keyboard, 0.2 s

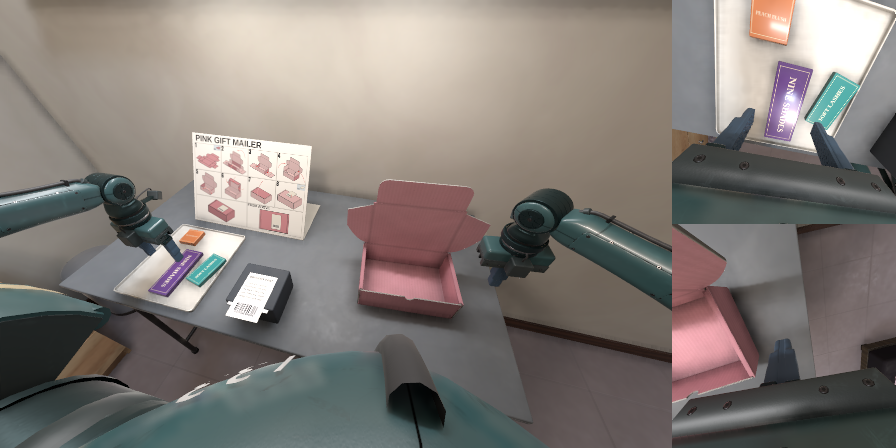R 366 452 282, 10 99 -2, 97 -10 -23, 0. L -463 476 378, 0 100 -1, 97 0 -24, 79. Base. Head 14 44. Camera 564, 0 70 72, 100 0 0

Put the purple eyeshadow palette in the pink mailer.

L> a3 s19 e1
